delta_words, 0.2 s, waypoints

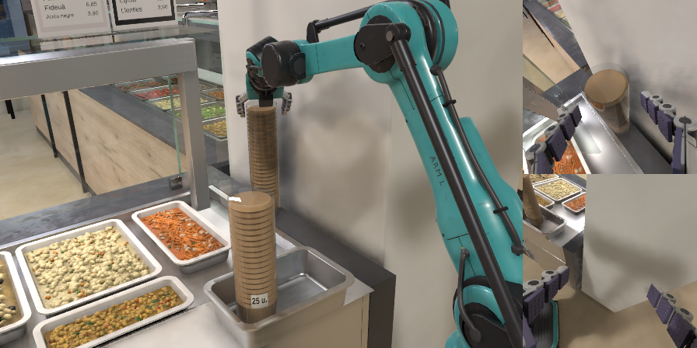R 601 236 881, -59 64 49, 58 -8 81, 116. L -10 321 1219, -5 64 76, 100 0 6, 94. Camera 1523, -2 38 93, 100 5 0

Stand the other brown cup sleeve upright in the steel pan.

R right 0 tipaway 0 L left 3 down 23 away 27 cw 7
